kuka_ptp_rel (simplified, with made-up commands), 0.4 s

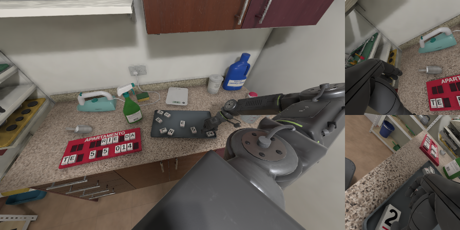R joints 76 106 -119 101 138 -44 -105, 256 -466 941, 1 1 -100, 48 88 1, 32, tips 13 9 91, 13 70 92, 5 36 62, -8 34 55, -18 33 50. L joints 132 43 -115 105 88 -68 62, 546 164 1296, 0 0 -100, -100 0 0, 81, tips 13 10 103, 18 -89 104, 3 -90 105, -11 -90 102, -24 -88 86. Torso joints 856. Base. Head -41 48. Camera 111 -54 1524, 50 -44 -75, -66 -75 0

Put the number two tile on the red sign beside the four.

R: PTP_REL {A1 0.19, A2 -0.25, A3 -0.69, A4 -1.65, A5 0.67, A6 -1.51, A7 -2.54}
R: GRIP(32.2)
L: PTP_REL {A1 0.08, A2 0.10, A3 0.01, A4 0.16, A5 -0.01, A6 -0.04, A7 0.06}
